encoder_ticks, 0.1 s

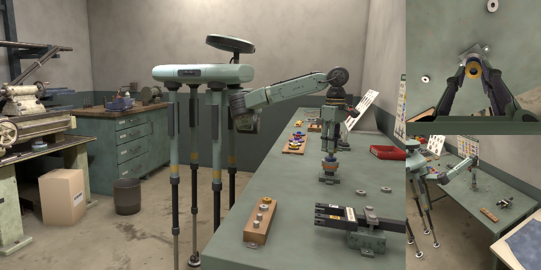R joints 88 109 -74 84 107 -107 -146, 612 -367 985, 0 0 -100, -55 -84 0, 34. Torso joints 572. Base. Camera 560 -1507 1241, -36 91 -20, 93 36 0
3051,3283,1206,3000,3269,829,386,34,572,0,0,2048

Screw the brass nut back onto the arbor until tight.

3053,3276,1204,3007,3264,834,388,25,573,0,0,2048
